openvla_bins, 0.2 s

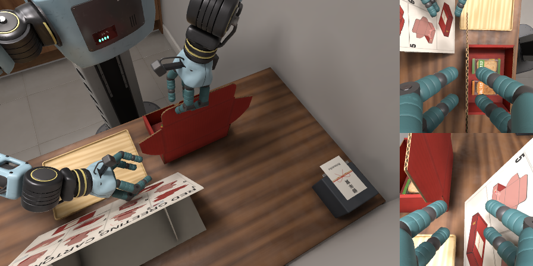R -157 104 666, 68 -2 73, 47 78 -41, 42, tips 18 -29 131, 19 29 131, -19 29 131, -19 -29 131. L -38 -73 588, -27 57 78, -47 -78 41, 19, tips 19 18 131, 19 -17 131, -19 -17 132, -19 19 131. Base. Camera 774, 3 -50 -87

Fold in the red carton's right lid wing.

133 126 130 130 131 126 96 128 128 128 128 128 128 128 128 128 128 128 128 128 132 136 128 128 128 21 128 126 128 128 131 128 128 131 128 128 126 128 128 128 128
